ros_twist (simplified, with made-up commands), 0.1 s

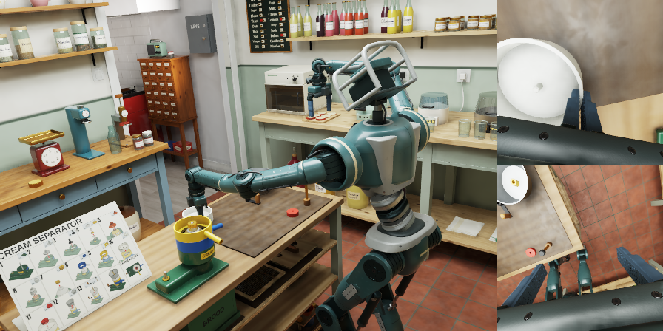R 476 -203 397, 0 0 -100, 0 -100 0, 110. L 600 431 50, 0 -1 -100, -95 31 0, 5. Base. Camera -813 1235 870, 74 -57 -35, -63 -77 -10

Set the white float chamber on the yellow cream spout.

right_twist: {linear: {x: 0.000, y: 0.000, z: 0.000}, angular: {x: 0.00, y: 0.00, z: 0.00}}
right_gripper: {position: 0.110}
left_twist: {linear: {x: 0.001, y: -0.001, z: 0.010}, angular: {x: 0.00, y: 0.00, z: 0.00}}
left_gripper: {position: 0.000}
cmd_vel: {linear: {x: 0.000, y: 0.000}, angular: {z: 0.00}}
